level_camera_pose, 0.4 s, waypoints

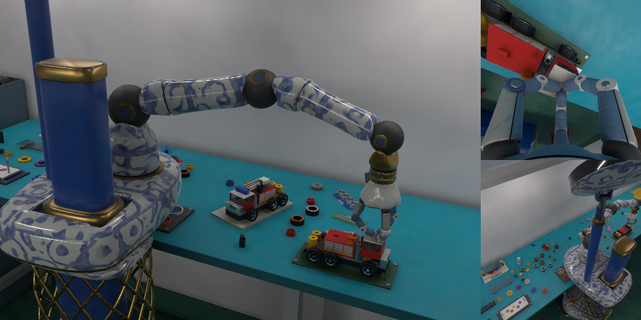R 340 658 1118, 3 100 -1, 90 -3 -43, 8, tips 0 -11 132, 10 6 133, -10 7 133. Base. Camera 757, 1 39 92, 100 -2 0
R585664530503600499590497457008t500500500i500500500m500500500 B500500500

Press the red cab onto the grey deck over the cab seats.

R585666529503600499590497457000t500503499i494497496m507497495
